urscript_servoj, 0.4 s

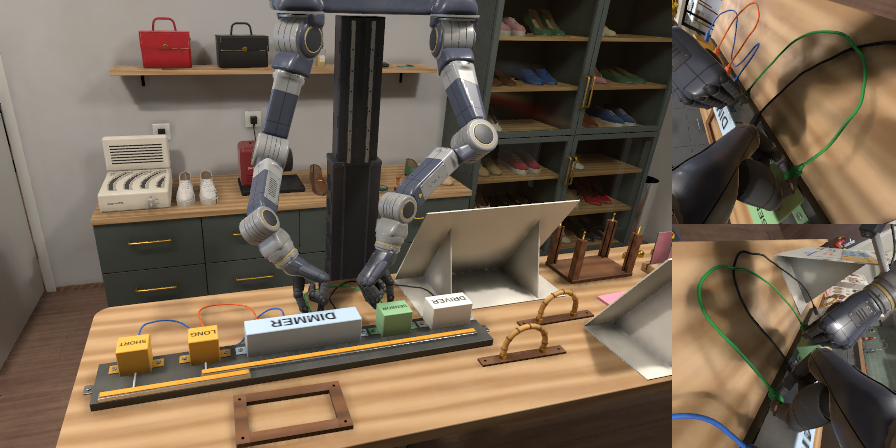R joints 51 21 -47 55 61 -65 -134, 483 -236 53, 45 -1 -89, -9 99 -6, 0, tips 17 36 124, 16 58 126, 6 45 63, -10 43 56, -22 41 51. L joints -5 41 -78 47 35 -41 -32, 476 -64 51, 32 35 -88, -9 94 34, 1, tips 16 -34 124, 16 -56 124, 7 -45 63, -10 -43 56, -22 -42 51. Torso joints 798. Base. Camera 1420 -397 704, -89 20 -41, 21 98 3
servoj([0.8946, 0.3642, -0.8264, 0.9684, 1.0594, -1.1342, -2.3422]) # right
rq_move(254) # right
set_thumb([0.017, 0.036, 0.124]) # right
set_index([0.016, 0.058, 0.126]) # right
set_middle([0.006, 0.045, 0.063]) # right
set_ring([-0.010, 0.043, 0.056]) # right
set_little([-0.022, 0.041, 0.051]) # right
servoj([-0.0819, 0.7092, -1.3668, 0.8289, 0.6195, -0.7232, -0.5595]) # left
rq_move(252) # left
set_thumb([0.016, -0.034, 0.124]) # left
set_index([0.016, -0.056, 0.124]) # left
set_middle([0.007, -0.045, 0.063]) # left
set_ring([-0.010, -0.043, 0.056]) # left
set_little([-0.022, -0.042, 0.051]) # left
set_torso([0.798])
set_base([0.000, 0.000, 0.0000])

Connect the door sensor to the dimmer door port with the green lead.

servoj([0.9379, 0.3550, -0.8673, 0.9894, 1.0617, -1.1385, -2.3391]) # right
rq_move(255) # right
set_thumb([0.016, 0.052, 0.118]) # right
set_index([0.019, 0.041, 0.120]) # right
set_ring([-0.011, 0.043, 0.056]) # right
set_little([-0.021, 0.041, 0.051]) # right
servoj([-0.0844, 0.7110, -1.3652, 0.8239, 0.6225, -0.7226, -0.5618]) # left
rq_move(255) # left
set_thumb([0.018, -0.050, 0.119]) # left
set_index([0.019, -0.042, 0.118]) # left
set_little([-0.021, -0.042, 0.051]) # left
